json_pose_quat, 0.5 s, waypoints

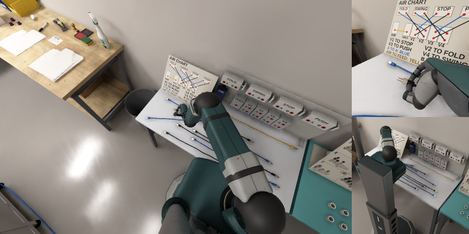R 455 468 874, -8 59 -80, 99 14 0, 2, tips 17 34 107, 19 57 108, 6 45 63. Base. Camera -6 205 1846, 38 22 -90, 50 -86 0
{"arm": {"position": [0.455, 0.468, 0.874], "rotation": [0.237, -0.622, -0.717, -0.207], "gripper": 0.002, "thumb": [0.017, 0.034, 0.107], "index": [0.019, 0.057, 0.108], "middle": [0.006, 0.045, 0.063]}, "base": [0.000, 0.000, 0.000]}

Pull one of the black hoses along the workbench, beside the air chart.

{"arm": {"position": [0.453, 0.472, 0.847], "rotation": [0.240, -0.621, -0.717, -0.206], "gripper": 0.000, "thumb": [0.019, 0.043, 0.102], "index": [0.020, 0.049, 0.104], "middle": [0.006, 0.046, 0.063]}}
